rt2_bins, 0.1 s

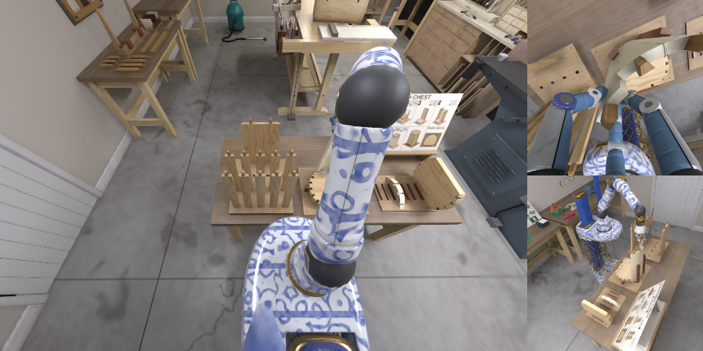R 534 -154 345, 5 0 -100, -79 -62 -4, 6, tips 0 -19 147, 4 4 147, -6 4 146. Base. Head 0 58. Camera 9 151 861, 53 0 -85, 0 -100 0

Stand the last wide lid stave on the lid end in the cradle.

0 129 128 124 128 128 128 242 128 128 128 128 128 128 128 128 128 128 128 128 128 128
